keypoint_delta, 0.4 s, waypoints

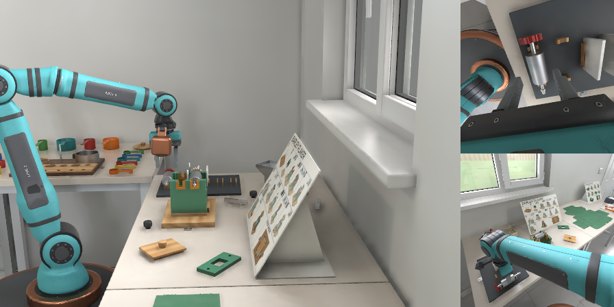R -244 506 1903, 0 100 0, 100 0 2, 57. Camera 586, 0 24 97, 100 2 0

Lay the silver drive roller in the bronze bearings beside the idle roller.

R501550500495500499504501499
